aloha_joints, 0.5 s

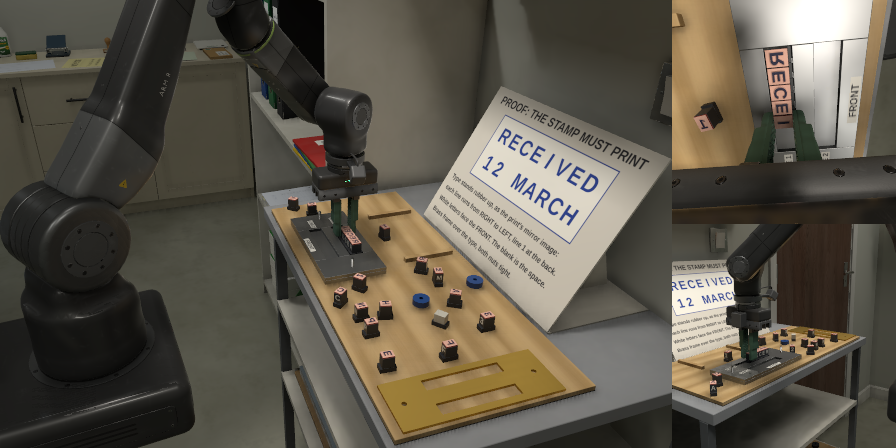R joints -26 42 92 1 45 121, 517 150 43, 0 1 -100, -99 10 0, 17. Torso joints 485. Base. Camera 108 -727 554, 36 81 -46, 91 -41 0
[-0.449, 0.742, 1.606, 0.009, 0.789, 2.115, 0.16, 0.485, 0.000, 0.000, 0.000]

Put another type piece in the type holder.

[-0.449, 0.727, 1.603, 0.007, 0.805, 2.116, 0.28, 0.485, 0.000, 0.000, 0.000]
